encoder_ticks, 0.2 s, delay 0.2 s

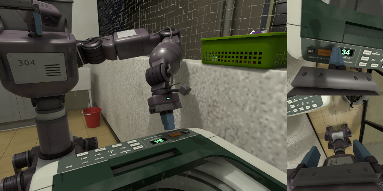R joints 125 51 -62 117 -60 98 -81, 460 -11 1220, 0 0 -100, 0 -100 0, 94. L joints 82 94 -80 120 63 -50 59, 621 376 925, 46 -1 -89, -1 -100 1, 0. Torso joints 169. Camera 1030 90 1163, -87 42 -26, 43 90 0
3475,2627,1338,3377,1365,3166,1122,94,2978,3120,1135,3414,2770,1483,2716,0,169

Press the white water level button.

3474,2628,1337,3377,1364,3166,1121,94,3020,3000,1133,3462,2694,1367,2872,0,170
